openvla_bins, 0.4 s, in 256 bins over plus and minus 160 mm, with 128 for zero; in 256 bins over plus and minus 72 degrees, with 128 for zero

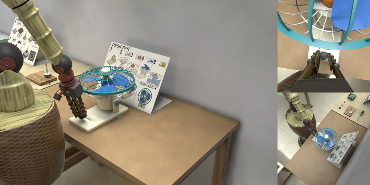R -270 94 1389, 15 75 64, 85 23 -47, 28. Camera 779, 0 -89 -45

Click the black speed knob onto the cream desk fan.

128 136 131 128 125 126 32
